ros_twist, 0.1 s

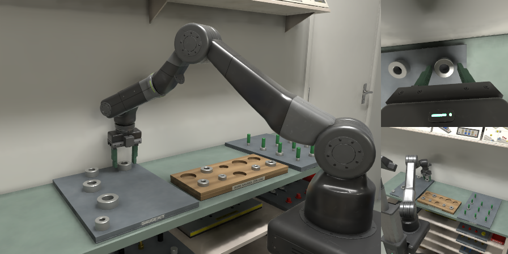R 748 186 44, 14 -1 -99, -9 -100 0, 64. Base. Camera -213 694 420, 74 -64 -23, -65 -76 0

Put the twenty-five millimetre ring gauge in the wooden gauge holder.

twist: {linear: {x: 0.000, y: 0.000, z: 0.000}, angular: {x: 0.00, y: 0.00, z: 0.00}}
gripper: {position: 0.036}
cmd_vel: {linear: {x: 0.000, y: 0.000}, angular: {z: 0.00}}
